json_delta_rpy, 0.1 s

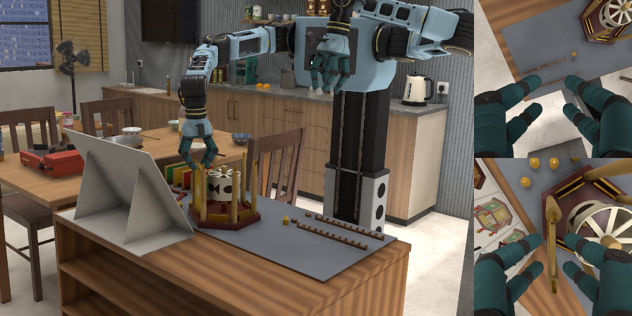R 578 -120 185, -3 4 -100, -90 44 5, 22, tips 18 -19 131, 19 19 131, -19 19 131, -19 -19 131. L 409 187 423, 16 -6 -98, -35 -94 0, 24, tips 19 20 131, 19 -20 131, -19 -20 131, -19 20 131. Base. Camera 1582 962 590, -71 -66 -25, -68 73 2

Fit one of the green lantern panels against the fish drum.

{"right": {"position": {"x": -5.9, "y": -11.6, "z": 7.5}, "rotation": {"roll": -1.4, "pitch": 0.4, "yaw": -1.9}}}
